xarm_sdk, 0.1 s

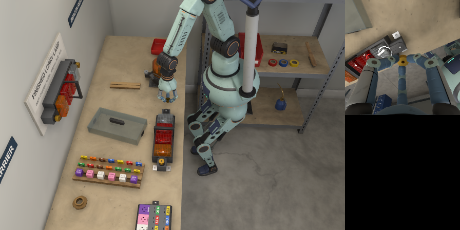R 316 161 140, 0 -1 -100, -95 -30 0, 19, tips 0 -16 146, 15 10 146, -16 8 146. Base. Camera 539 1276 1323, -14 -64 -76, -98 22 0
arm.set_servo_cartesian([316.1, 160.8, 139.9, 179.8, -0.7, -72.6])
arm.set_gripper_position(115)
arm.move_thumb(0.0, -16.4, 146.4)
arm.move_index(15.4, 10.0, 146.1)
arm.move_middle(-16.2, 8.2, 146.4)
base.move(0.0, 0.0, 0.0)

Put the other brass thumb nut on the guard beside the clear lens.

arm.set_servo_cartesian([316.8, 167.0, 107.4, 180.1, -0.3, -73.0])
arm.set_gripper_position(26)
arm.move_thumb(0.0, -1.6, 139.1)
arm.move_index(-2.8, -1.1, 135.2)
arm.move_middle(3.3, -1.9, 135.5)
base.move(0.0, 0.1, 0.0)
